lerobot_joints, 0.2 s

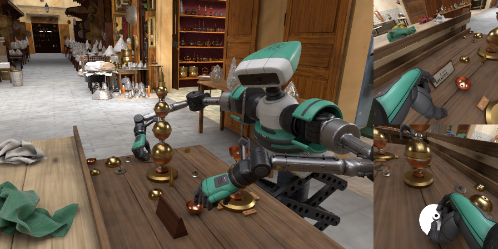R joints 102 67 -98 62 143 -73 -60, 564 -382 1, -33 32 -89, 65 76 3, 16, tips 17 25 105, 17 69 108, 6 43 74, -10 40 66, -21 39 60. L joints 105 80 -84 111 105 -49 13, 560 232 112, -15 -39 -91, -94 35 0, 50, tips 15 -2 125, 15 -91 126, 7 -44 74, -10 -40 66, -21 -39 59. Torso joints 68. Base. Camera 950 877 578, -41 -87 -29, -91 42 2
{"right_j1.pos": 102.0, "right_j2.pos": 66.6, "right_j3.pos": -97.8, "right_j4.pos": 62.4, "right_j5.pos": 142.8, "right_j6.pos": -73.4, "right_j7.pos": -59.9, "right_grip.pos": 17, "right_thumb_x.pos": 17.2, "right_thumb_y.pos": 25.1, "right_thumb_z.pos": 105.3, "right_index_x.pos": 16.9, "right_index_y.pos": 69.3, "right_index_z.pos": 107.8, "right_middle_x.pos": 6.4, "right_middle_y.pos": 43.3, "right_middle_z.pos": 74.4, "right_ring_x.pos": -9.8, "right_ring_y.pos": 40.4, "right_ring_z.pos": 66.2, "right_little_x.pos": -21.5, "right_little_y.pos": 39.1, "right_little_z.pos": 59.6, "left_j1.pos": 105.4, "left_j2.pos": 79.8, "left_j3.pos": -83.5, "left_j4.pos": 111.3, "left_j5.pos": 104.8, "left_j6.pos": -48.9, "left_j7.pos": 13.0, "left_grip.pos": 52, "left_thumb_x.pos": 14.9, "left_thumb_y.pos": -2.3, "left_thumb_z.pos": 124.6, "left_index_x.pos": 15.4, "left_index_y.pos": -91.4, "left_index_z.pos": 125.7, "left_middle_x.pos": 6.5, "left_middle_y.pos": -43.9, "left_middle_z.pos": 74.1, "left_ring_x.pos": -10.3, "left_ring_y.pos": -40.1, "left_ring_z.pos": 65.8, "left_little_x.pos": -21.3, "left_little_y.pos": -39.1, "left_little_z.pos": 59.4, "t1.pos": 68.1, "forward.pos": 0.0, "left.pos": 0.0, "turn_left.pos": 0.0}

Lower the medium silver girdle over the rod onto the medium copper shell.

{"right_j1.pos": 101.6, "right_j2.pos": 66.4, "right_j3.pos": -97.9, "right_j4.pos": 62.4, "right_j5.pos": 142.7, "right_j6.pos": -73.2, "right_j7.pos": -60.0, "right_grip.pos": 18, "right_thumb_x.pos": 17.1, "right_thumb_y.pos": 23.8, "right_thumb_z.pos": 106.6, "right_index_x.pos": 17.1, "right_index_y.pos": 69.4, "right_index_z.pos": 107.3, "right_middle_x.pos": 6.5, "right_middle_y.pos": 43.7, "right_middle_z.pos": 74.4, "right_ring_x.pos": -9.8, "right_ring_y.pos": 40.0, "right_ring_z.pos": 66.2, "right_little_x.pos": -20.9, "right_little_y.pos": 39.1, "right_little_z.pos": 59.7, "left_j1.pos": 105.5, "left_j2.pos": 79.6, "left_j3.pos": -83.5, "left_j4.pos": 111.2, "left_j5.pos": 104.7, "left_j6.pos": -48.9, "left_j7.pos": 13.1, "left_grip.pos": 52, "left_thumb_x.pos": 15.0, "left_thumb_y.pos": -2.4, "left_thumb_z.pos": 124.7, "left_index_x.pos": 15.5, "left_index_y.pos": -91.6, "left_index_z.pos": 125.7, "left_middle_x.pos": 6.6, "left_middle_y.pos": -43.9, "left_middle_z.pos": 74.2, "left_ring_x.pos": -10.4, "left_ring_y.pos": -40.3, "left_ring_z.pos": 65.9, "left_little_x.pos": -21.7, "left_little_y.pos": -39.6, "left_little_z.pos": 59.0, "t1.pos": 67.8, "forward.pos": 0.1, "left.pos": 0.1, "turn_left.pos": 0.0}
